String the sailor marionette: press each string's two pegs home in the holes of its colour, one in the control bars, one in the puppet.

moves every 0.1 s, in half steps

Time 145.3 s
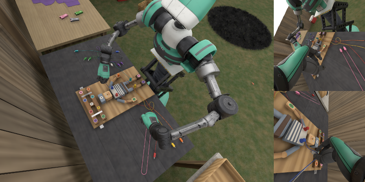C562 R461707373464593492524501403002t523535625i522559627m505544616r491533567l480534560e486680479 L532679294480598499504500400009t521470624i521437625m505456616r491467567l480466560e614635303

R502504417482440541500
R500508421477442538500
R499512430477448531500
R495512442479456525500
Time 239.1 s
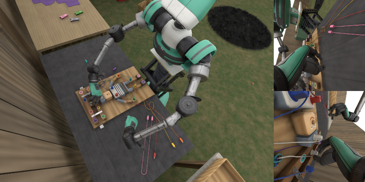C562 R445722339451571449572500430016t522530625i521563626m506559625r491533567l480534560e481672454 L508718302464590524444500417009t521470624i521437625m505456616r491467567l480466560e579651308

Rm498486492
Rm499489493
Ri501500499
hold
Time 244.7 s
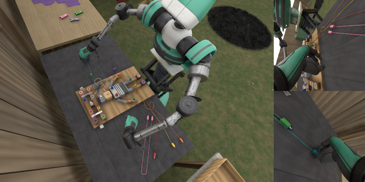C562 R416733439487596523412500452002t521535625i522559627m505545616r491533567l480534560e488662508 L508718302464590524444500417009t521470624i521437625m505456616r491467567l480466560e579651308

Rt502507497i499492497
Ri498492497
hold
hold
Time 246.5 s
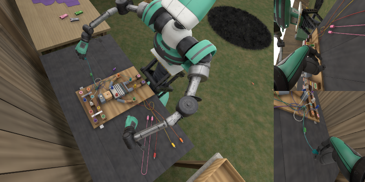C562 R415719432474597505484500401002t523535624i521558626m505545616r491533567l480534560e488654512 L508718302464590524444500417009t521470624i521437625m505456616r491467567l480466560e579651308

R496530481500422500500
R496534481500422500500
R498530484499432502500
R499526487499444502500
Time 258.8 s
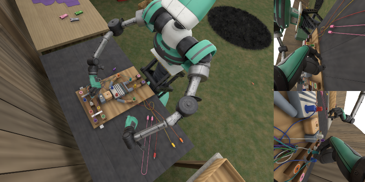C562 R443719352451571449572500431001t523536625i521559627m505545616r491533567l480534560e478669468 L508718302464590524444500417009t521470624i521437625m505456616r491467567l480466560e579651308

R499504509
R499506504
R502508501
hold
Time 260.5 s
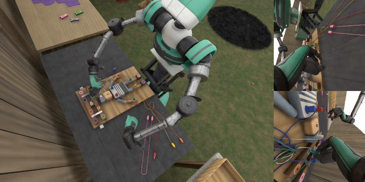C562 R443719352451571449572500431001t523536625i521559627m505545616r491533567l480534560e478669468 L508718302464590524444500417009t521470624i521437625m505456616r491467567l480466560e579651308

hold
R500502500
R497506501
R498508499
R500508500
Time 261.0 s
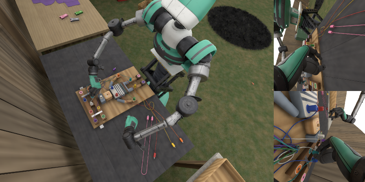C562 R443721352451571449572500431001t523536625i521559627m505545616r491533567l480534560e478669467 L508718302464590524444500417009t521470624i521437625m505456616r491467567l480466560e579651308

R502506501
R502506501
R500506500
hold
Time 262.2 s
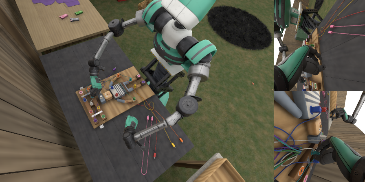C562 R444723353451570449572500431003t521534625i521559626m505543614r491533567l480534560e479670468 L508718302464590524444500417009t521470624i521437625m505456616r491467567l480466560e579651308

Rt500503499i500496499
Rt502505499i499494498
Rt502507499i499493498
Rt502499499i500503500
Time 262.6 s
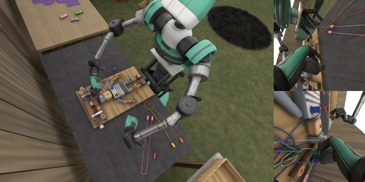C562 R444723353451570449572500431002t522534625i521558626m505543614r491533567l480534560e479671468 L508718302464590524444500417009t521470624i521437625m505456616r491467567l480466560e579651308

Rt502496499
Rt502493499i501504500
Ri501503500
Rt499499501i500502500
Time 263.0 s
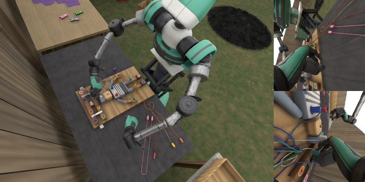C562 R444723353451570449572500431010t524527624i522563626m505542614r491533567l480534560e479671468 L508718302464590524444500417009t521470624i521437625m505456616r491467567l480466560e579651308

Rt498502501
Rt498503500
Rt499502500
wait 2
R503508499
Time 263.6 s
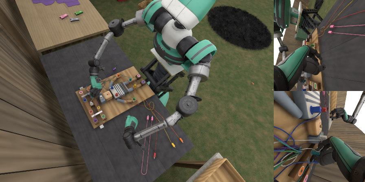C562 R444723353451570449572500431008t522530625i521563626m505542614r491533567l480534560e479671468 L508718302464590524444500417009t521470624i521437625m505456616r491467567l480466560e579651308

R504510498
R504512498
R503514499m500504504
R503516499m499507507
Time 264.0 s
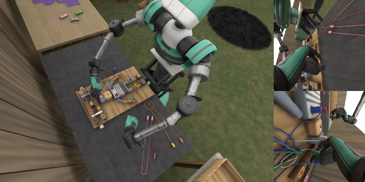C562 R444723352450570449572500431007t522530625i521563626m505541613r491533567l480534560e479671467 L509718302464590524444500417009t521470624i521437625m505456616r491467567l480466560e579651308

R501518498m498511510
R501520498m497513510
R500522500m497515510
R501522498m499515509
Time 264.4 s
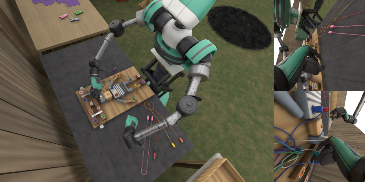C562 R444724352450569448572500430009t522530625i521563626m504544616r491533567l480534560e479671467 L509718303464590524444500417009t521470624i521437625m505456616r491467567l480466560e579651308

R502524497m501515509
R502528494m502515508
R501530496m503515508
hold
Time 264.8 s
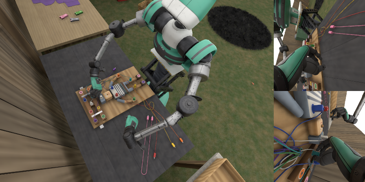C562 R444724351450569448572500431008t522530625i521563626m505544614r491533567l480534560e480672466 L509718302464590524444500417009t521470624i521437625m505456616r491467567l480466560e579651308

R501524503m501516510
R502502508m498515510
R502482516m497514510
R502478511m496511508
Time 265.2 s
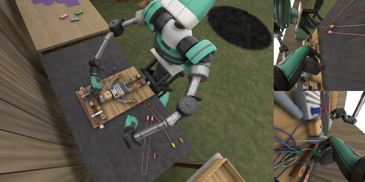C562 R444722353451570449572500431014t522530625i521563626m503555623r491533567l480534560e479671468 L508718302464590524444500417009t521470624i521437625m505456616r491467567l480466560e579651308

Rm498501502
Rm502491495
Rm503489493
hold
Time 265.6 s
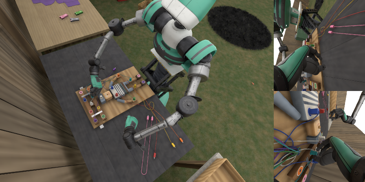C562 R444721353451571449572500431010t522530625i521563626m504547618r491533567l480534560e479670469 L508718302464590524444500417009t521470624i521437625m505456616r491467567l480466560e579651308

hold
R500496500
R500494500m500499499
R500494500
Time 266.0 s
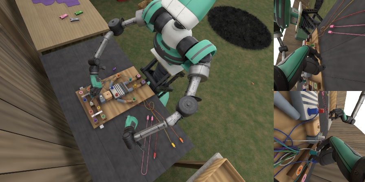C562 R444720353451571449572500431009t522530625i521563626m505545616r491533567l480534560e479670469 L508718302464590524444500417009t521470624i521437625m505456616r491467567l480466560e579651308

hold
R502498501
hold
hold
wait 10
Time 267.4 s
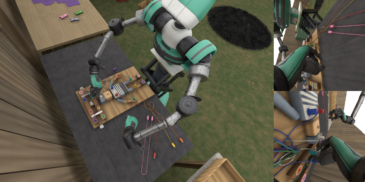C562 R444720353451571449572500431009t522530625i521563626m505545616r491533567l480534560e479670469 L508718302464590524444500417009t521470624i521437625m505456616r491467567l480466560e579651308

R499510494e498498492
R499518490
R500520493
R499514497
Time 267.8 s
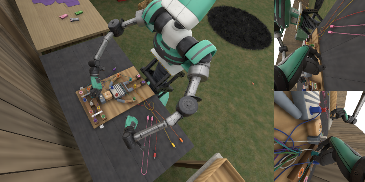C562 R444723352451571449572500431009t522530625i521563626m505545616r491533567l480534560e479670467 L508718302464590524444500417009t521470624i521437625m505456616r491467567l480466560e579651308

R500512500
R500510500
R502510501
R500512500m500502503
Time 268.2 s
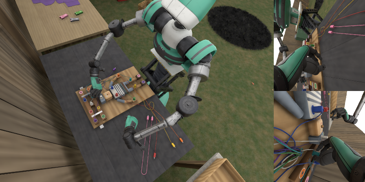C562 R444724352451570449572500431008t522530625i521563626m505543614r491533567l480534560e479671467 L508718302464590524444500417009t521470624i521437625m505456616r491467567l480466560e579651308

R501514498m500504504
R501516498m501506506
Rt500501500m501508508
R501512503t499502500m501510509
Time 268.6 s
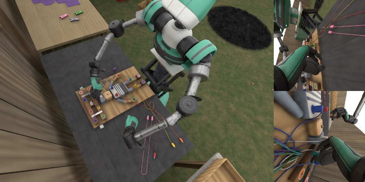C562 R444724351450570448572500431008t522529625i521563626m505542615r491533567l480534560e479671466 L509718302464590524444500417009t521470624i521437625m505456616r491467567l480466560e579651308

R499496509t499503499m499513509
R501480513t499504498m497514508
R502478508t500502499m496513506
Rt500499500m499500498
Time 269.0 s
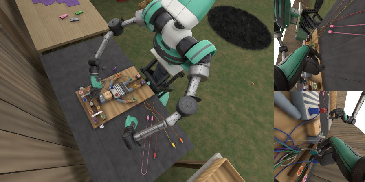C562 R444721353451571449572500431012t521533624i521563626m502556623r491533567l480534560e478670469 L508718302464590524444500417009t521470624i521437625m505456616r491467567l480466560e579651308

Rt501498501m502491494
Rt501498501m503490494
hold
R506490506501500498500m500497498
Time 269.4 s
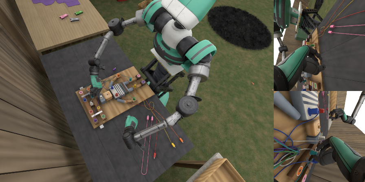C562 R444721353451571449572500431009t522531625i521563626m505546617r491533567l480534560e478670469 L508718302464590524444500417009t521470624i521437625m505456616r491467567l480466560e579651308

R518476517502500497500
R527454535512498489500
R533436555528494475500
R534428572541490463500e477438516
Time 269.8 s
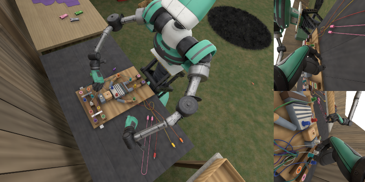C562 R450712361460581457574500432009t522531625i521563626m505545616r491533567l480534560e476664474 L508718302464590524444500417009t521470624i521437625m505456616r491467567l480466560e579651308

R535434588551488455500e480438508
R538456599558486452500
R541480606560486453500
R542512607561486454500
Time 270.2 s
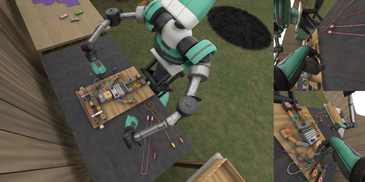C562 R458705379487598484579500438009t522531625i521563626m505545616r491533567l480534560e473655475 L508718302464590524444500417009t521470624i521437625m505456616r491467567l480466560e579651308

R540538603561486454500
R537562596563488455500
R535576588565488456500e503522452
R532578579561488461500e507526445
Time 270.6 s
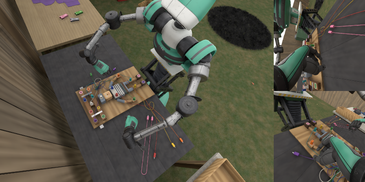C562 R468717402520593531584500446009t522531625i521563626m505545616r491533567l480534560e474657470 L508718302464590524444500417009t521470624i521437625m505456616r491467567l480466560e579651308

R527570568553488468500
R522554553539492478500
R519542541524494485500
R512524525512498493500
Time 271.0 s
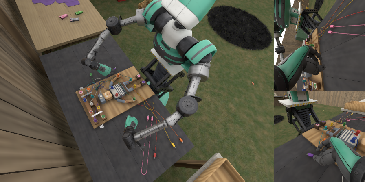C562 R472727413530579553587500450009t522531625i521563626m505545616r491533567l480534560e476662463 L508718302464590524444500417009t521470624i521437625m505456616r491467567l480466560e579651308

hold
R501502503502500501500
hold
hold
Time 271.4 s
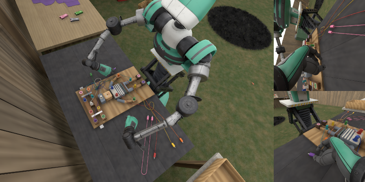C562 R472728414530579554587500450009t522531625i521563626m505545616r491533567l480534560e476663463 L508718302464590524444500417009t521470624i521437625m505456616r491467567l480466560e579651308

R505516511
R508532520500498500500
R512538525
R510528518
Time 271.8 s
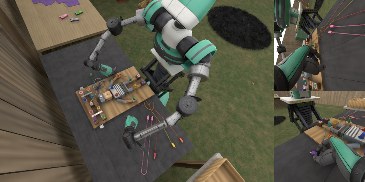C562 R474733418530579554587500451009t522531625i521563626m505545616r491533567l480534560e477665464 L508718302464590524444500417009t521470624i521437625m505456616r491467567l480466560e579651308

R508520513
R504512508
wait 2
Rm500500502
hold
Rm500501502
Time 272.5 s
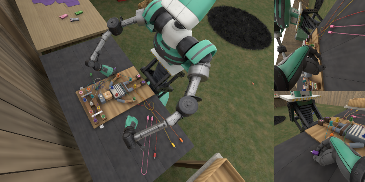C562 R475735419530579554587500451008t522531625i521563626m505543616r491533567l480534560e477666466 L508718302464590524444500417009t521470624i521437625m505456616r491467567l480466560e579651308

Rm500502502
Rt500505500i500496500m500502501
Rm500503501
Ri500496500m500504501
Ri500495500m500504502
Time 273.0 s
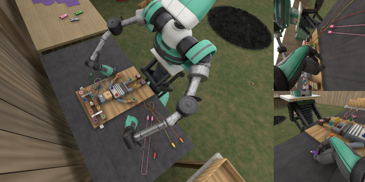C562 R475735419530579554587500451003t522534625i521560626m505545615r491533567l480534560e477666466 L508718302464590524444500417009t521470624i521437625m505456616r491467567l480466560e579651308

Rt499503499i500495499m500504502
Rt498504499i499493498m500503503
Rt499506499i499492498
Rt501507499i499492497m500501502
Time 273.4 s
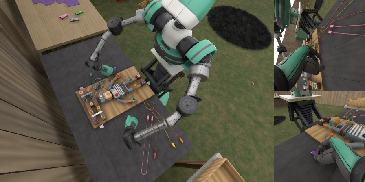C562 R475735419530579554587500451002t521534625i521558626m505545616r491533567l480534560e477666466 L508718302464590524444500417009t521470624i521437625m505456616r491467567l480466560e579651308

R502502501t502508499i499493498m500500502
Rt502509497i500495498m500499501
hold
hold
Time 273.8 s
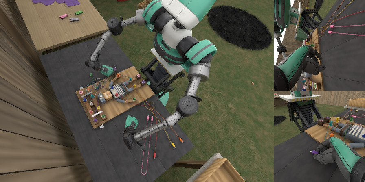C562 R475735419530579554587500451001t522536625i521560626m505544616r491533567l480534560e477666466 L508718302464590524444500417009t521470624i521437625m505456616r491467567l480466560e579651308

hold
R499478497497498501500
R502452489494494501500
R505426467483482508500t498499500i500495498m500501499e485462509
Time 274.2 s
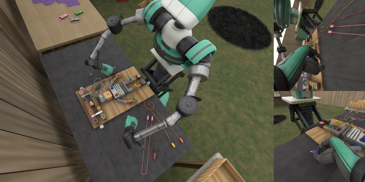C562 R475729417528580553589500454001t522536625i521560626m505544617r491533567l480534560e476665467 L508718302464590524444500417009t521470624i521437625m505456616r491467567l480466560e579651308

R513416444470466513500t497498501i499493498
R516414422456454516500i499492497
R517420406450450515500t500502500i499492497
R516440393446448510500t502507498
